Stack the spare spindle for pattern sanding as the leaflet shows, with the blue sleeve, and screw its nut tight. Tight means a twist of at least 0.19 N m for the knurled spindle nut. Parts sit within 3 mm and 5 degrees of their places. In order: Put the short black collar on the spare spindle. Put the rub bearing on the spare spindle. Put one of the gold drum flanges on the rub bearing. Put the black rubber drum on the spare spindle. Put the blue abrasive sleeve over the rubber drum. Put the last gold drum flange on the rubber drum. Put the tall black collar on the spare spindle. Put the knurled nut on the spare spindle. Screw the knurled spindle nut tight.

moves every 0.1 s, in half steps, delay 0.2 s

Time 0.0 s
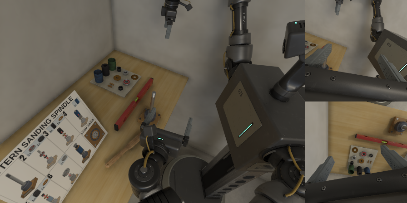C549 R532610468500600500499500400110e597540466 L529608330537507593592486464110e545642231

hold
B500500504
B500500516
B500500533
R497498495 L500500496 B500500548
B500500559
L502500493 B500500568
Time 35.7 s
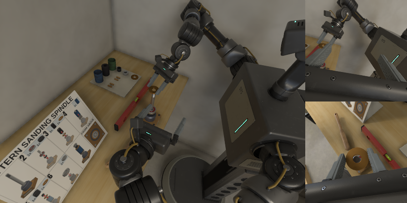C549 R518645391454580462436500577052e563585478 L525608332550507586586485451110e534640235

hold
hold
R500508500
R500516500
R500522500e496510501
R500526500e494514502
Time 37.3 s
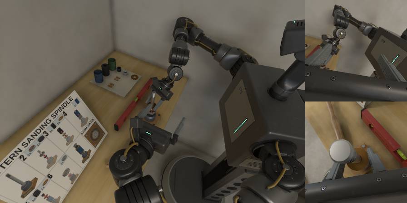C549 R518676391454580461436500577051e556607478 L525608332550507586586485451110e534640236

hold
hold
hold
R500502500500498500516
hold
R500502500500500500500
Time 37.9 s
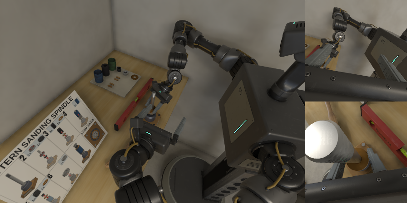C549 R518680391453580461436500577051e556612478 L525608332550507586586485451110e534641236

R500500500
R503498501
R511490509
R521478520
R534458539
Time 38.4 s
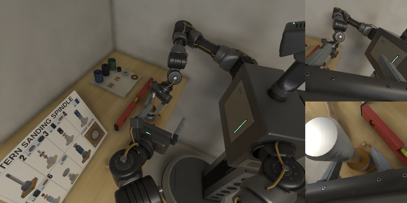C549 R519681391453580461436500576067e556612478 L525608332550507586586485451110e534641236

R537446557500502500500
R498450567498510501500
R447464571499520503500
R412480570499524503500e526494521
R402488570499524503500
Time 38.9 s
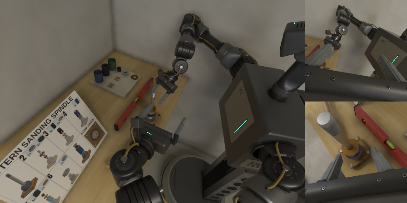C549 R522670403451579463439500579067e566605488 L526608332550507586586485451110e534641236

R400494573499526503500
R407498576499528503500
R410502581501530504500
R412506584499530506497
R413510586499530506500e497510499
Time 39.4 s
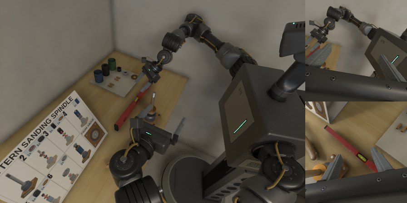C549 R498668422442578474458499591067e570606491 L525608332550507586586485451110e534641236

R415510588501530504500
R415510588501530504500
R416512587501532504500
R416512587499532506500
R416510587500530507500
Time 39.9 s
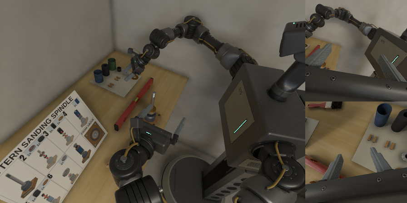C549 R477670444435576490483499599064e569609491 L525608332550507586586485451110e534641236

R416512587501530504500
R417512584501530504500
R417512584501528504500
R417514584501528504497
R423518579501528504497
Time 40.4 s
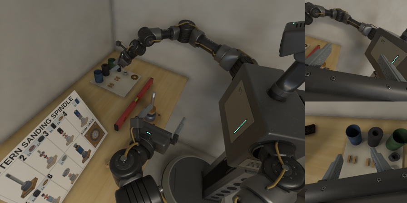C549 R456673466432573507509499600064e561613484 L525608332550507586586485451110e534641236

R430524572501528504500
R453524549501524504500
R477518523501518504500
R493510507
R499504503501504502500
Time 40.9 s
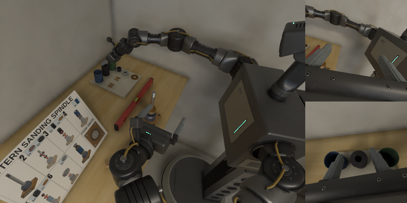C549 R440678483433572521530500595061e548619468 L525609332550507586586485451110e534641236

hold
hold
hold
R501514497 Le505492497
R501532494
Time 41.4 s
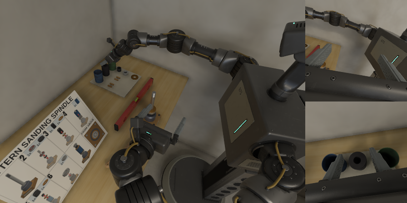C549 R440679483433571523533500594061e547620467 L525608332550507586586485451110e534641236

R502550496
R501560497
R499552498
R500538500
R501518502
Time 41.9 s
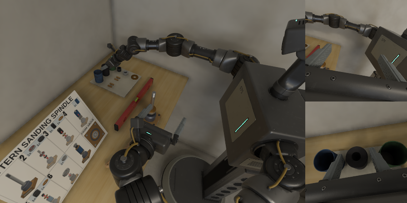C549 R440689482433571523533500594061e547625465 L526608332550507586586485451110e534640235

hold
R502498499
R500498500500500500472
hold
hold
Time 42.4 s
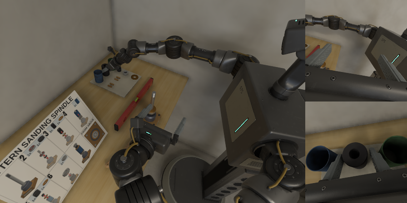C549 R440693482433571523533500594061e546628464 L526608332550507586586485451110e534640235

hold
hold
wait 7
R502482499
R505464497500496500500
R515438483500486500500
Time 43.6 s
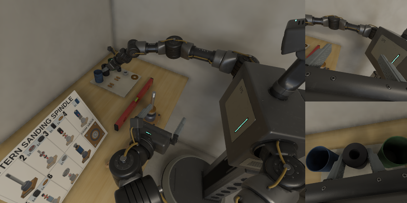C549 R440693482433571523533500594049e546628464 L525608332550507586586485451110e534640235

R531426464500476500500
R548420443500474500500
R562430428500474500500
R568438419500474500500
R572446417499474498500
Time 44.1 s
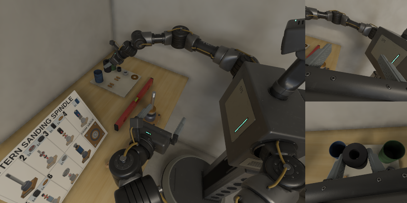C549 R447677474431571514519499598049e553618476 L525608332550507586586485451110e534640235

R572448417499474498500
R573448416499474498500
R573448416500474500500e531466525
R572448414500474500500e528466520
R573448416499474498500e522470514
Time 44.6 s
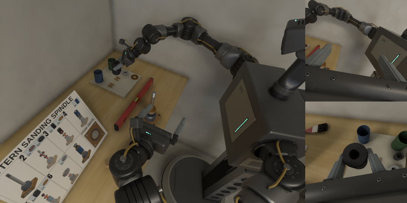C549 R464664453429571498497499600049e565610487 L525608332550507586586485451110e534640235

R572446414499472498500e520468511
R573448416500472500500e516466506
R575448415500472500500
R575448415499474498500
R575446415499474498500
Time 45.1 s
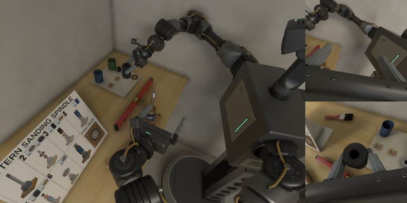C549 R482651433431571482474499597049e570601491 L525609332550507586586485451110e534640235

R575446415500474500500
R575448415500474500500
R577452414499474498500
R577458414499474498500e494454477
R577472414500474500500e490458475
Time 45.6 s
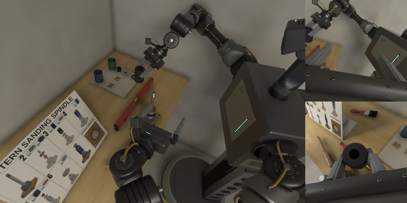C549 R501638412437570468454499589049e572593489 L525608332550507586586485451110e534640235

R571486420500476500500
R556498437499480498500
R538502460499486498500
R520504479
R507502493500496500500
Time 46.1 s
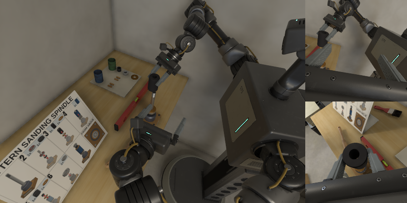C549 R517633393445571456438500578049e569584484 L526608332550507586586485451110e534639235

hold
hold
R502506499
R502516499
R500522500
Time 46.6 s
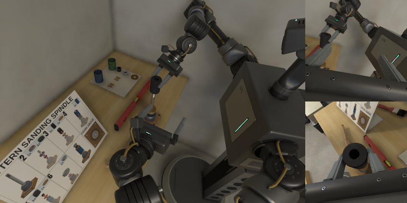C549 R519634391446571455435500576049e568584483 L525608332550507586586485451110e534639235

R500524500
R500536500
R502552499
R500570500
R500582500e483558504
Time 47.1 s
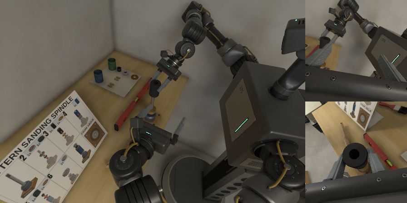C549 R519641391446571455435500576049e566588483 L525608332550507586586485451110e534639235

R502586499e485562503
R502586499e487566502
R502572499
R503556501
R502536499
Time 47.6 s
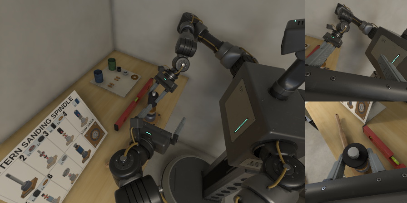C549 R519661391446571455436500576049e562603484 L525609332550507586586485451110e534640235

R502522499
hold
hold
hold
R502500499500500500514
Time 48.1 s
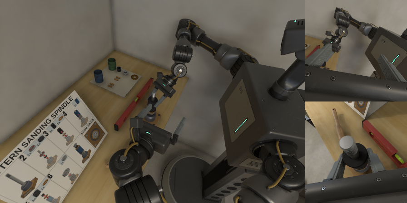C549 R519669391446571455436500576049e561611484 L525608332550507586586485451110e534640235

hold
hold
hold
R499496503
R501484502
R504466502
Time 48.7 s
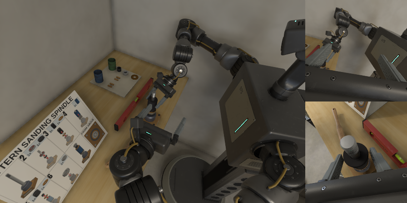C549 R519669391446571455435500576063e561611484 L525608332550507586586485451110e534640235

R508436504
R508410509
R501396516500502500500e530416508
R485400525500504500500e535426512
R452430540500514500500e526456509
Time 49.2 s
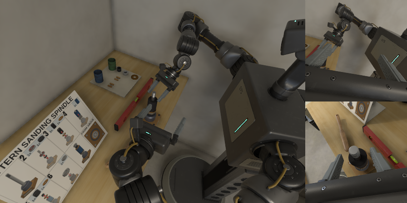C549 R520654393446571455436500576063e564601485 L525608332550507586586485451110e534640235

R421464551500522500500e511488505
R402494562500528500500e498510501
R400512566500528500500e494520502
R405524567500526500500e491528501 L500500500
R409530569500526500500e490528500
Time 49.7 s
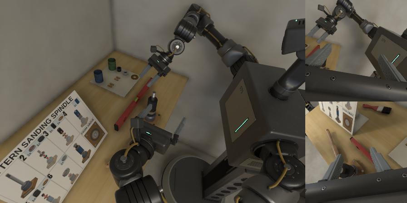C549 R504642404439571464448500586063e568592487 L525608332550507586586485451110e534640235

R413536572501526502500e489528498
R415540570501524502500
R415544570501524502500
R414542569501526502500
R415542570501526502500
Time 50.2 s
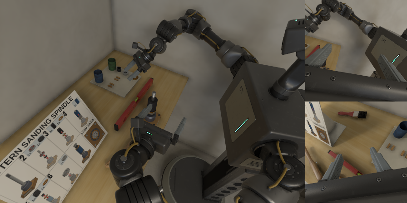C549 R482650422434571477468500595063e566599487 L526608332550507586586485451110e534640235

R415542570501526502503
R416544572501526502500
R415542570501526502500
R416544572500526500500
R417542569500526500500
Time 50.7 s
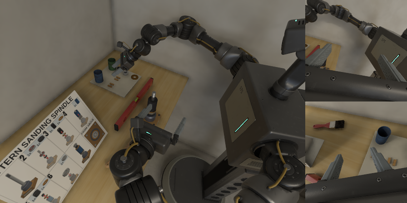C549 R461661440430571493489500599066e560607482 L526608332550507586586485451110e534640235

R417542569501524502500
R418544568501524502500
R423548568501524502500
R430552560501524502500e447532405
R452542540501520502500
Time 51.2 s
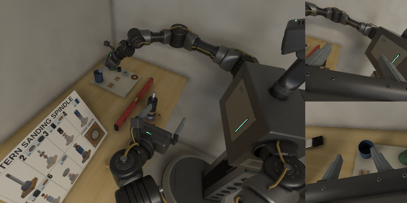C549 R440671458430571507510501599066e549613470 L526608332550507586586485451110e534640235

R475526520502516503500
R493514507
hold
hold
hold
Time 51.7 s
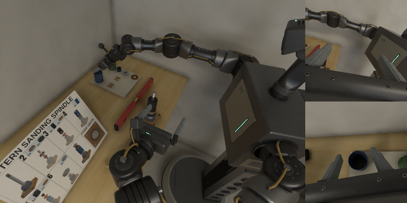C549 R431679465431571516523500597066e541620453 L525608332550507586586485451110e534640235

hold
hold
R501514497
R502532496
R502552496
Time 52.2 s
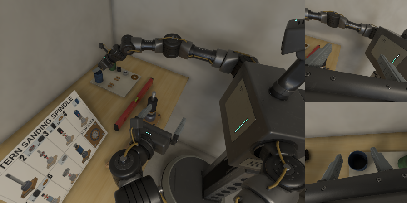C549 R431679465431570516523500597066e541620453 L525608332550507586586485451110e534640235

R501560497
R499552498
R500536500
R500516500
hold
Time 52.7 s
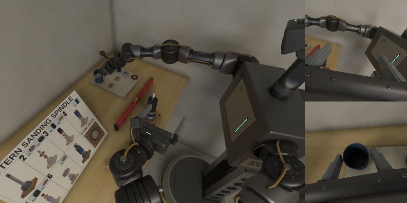C549 R431691465431571517523500597066e540627451 L525608332550507586586485451110e534640235

hold
R500500500500502500472
hold
hold
hold
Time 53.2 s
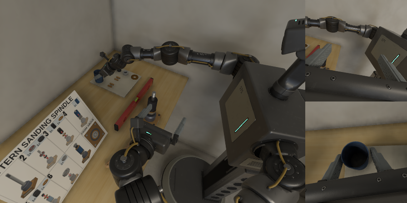C549 R431693465431570517524500597057e540629449 L526608332550507586586485451110e534640235

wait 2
R501486502500498500500
R503468498500496500500
R514442488500488500500
R531428471500480500500
R553422457499476498500
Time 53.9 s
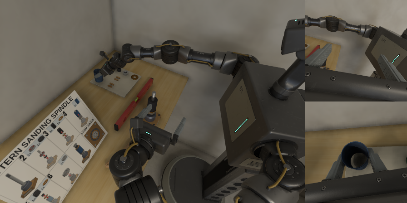C549 R431690464431570516523500597053e540627451 L525608332550507586586485451110e534640235

R569430445499476498500
R576438438500476500500
R580444433500476500500
R581448430499476498500
R580448433499476498500
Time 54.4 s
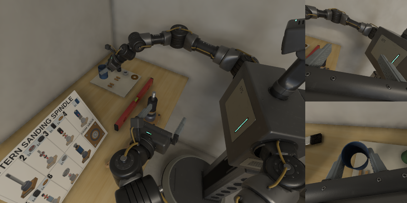C549 R444673454429570504505499600053e551614472 L526608332550507586586485451110e534640235

R580448433499476498500e537464536
R582448432499476498500e531460527
R582450432499476498500
R582448432499476498500
R582448432499476498500
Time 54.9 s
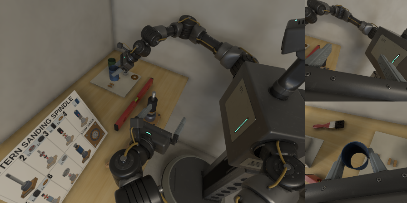C549 R464660437430570489485500599053e561605483 L526608332550507586586485451110e534640235

R582448432500474500500
R582448432502474499500
R583448431501476497500
R583448431499476498500e515454497
R583448431499476498500
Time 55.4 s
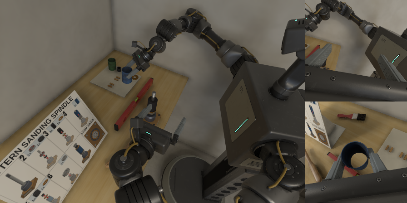C549 R485647420433570475464499593053e567597487 L526608332550507586586485451110e534640235

R583452431499476498500
R585458430500476500500
R585474432500476500500
R578490437501478497500
R560500449501482497500
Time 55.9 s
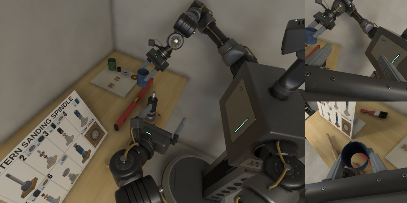C549 R506634402439570462447500585053e570587486 L526608332550507586586485451110e534640235

R541504465499486498500
R522504483
hold
hold
hold
